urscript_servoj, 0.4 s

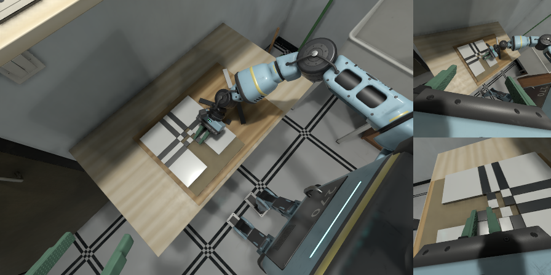R joints 94 21 -128 74 -5 29 -102, 499 -19 43, 1 78 -63, 100 -1 1, 21. L joints 13 109 16 113 -37 59 -18, 389 314 456, 38 -64 -67, -70 -67 25, 110. Torso joints 511. Base. Camera 294 136 806, 23 -23 -95, -73 -68 -1
servoj([1.6415, 0.3740, -2.2261, 1.2971, -0.0922, 0.4997, -1.7875]) # right
rq_move(207) # right
servoj([0.2286, 1.9099, 0.2743, 1.9799, -0.6428, 1.0305, -0.3133]) # left
rq_move(0) # left
set_torso([0.511])
set_base([0.000, 0.000, 0.0000])

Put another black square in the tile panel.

servoj([1.6208, 0.3534, -2.2139, 1.2243, -0.0943, 0.5444, -1.7896]) # right
rq_move(225) # right
servoj([0.2274, 1.9106, 0.2749, 1.9796, -0.6423, 1.0300, -0.3137]) # left
set_base([0.000, 0.000, -0.0003])
